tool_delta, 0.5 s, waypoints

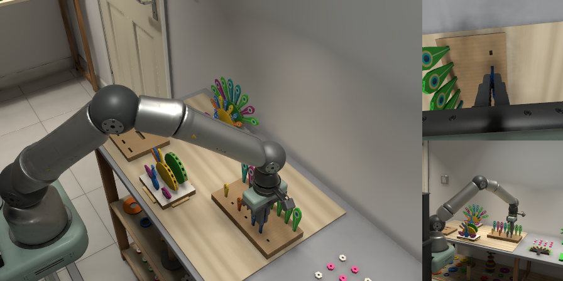R 132 880 700, 0 100 0, -82 0 -57, 4. Camera 971, 0 65 76, 100 0 0

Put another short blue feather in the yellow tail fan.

R456542452500500500502
